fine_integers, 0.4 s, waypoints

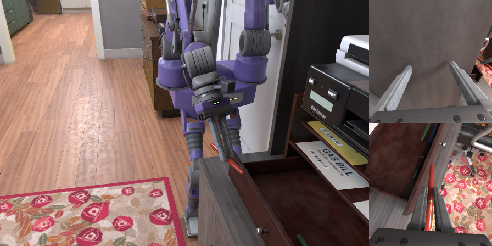R 633 -174 871, 56 17 -81, 27 -96 -2, 12. L 441 139 1086, 93 -6 -37, -6 -100 0, 80. Camera 1251 -409 1296, -87 18 -46, 20 98 1
63291,-17376,87143,-28786,-3810,-9170,1183,44115,13923,108564,25715,-849,17414,8000

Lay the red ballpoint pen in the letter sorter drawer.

69229,-10538,87653,-28537,-3658,-9107,36,44157,13926,108545,25719,-851,17402,8000
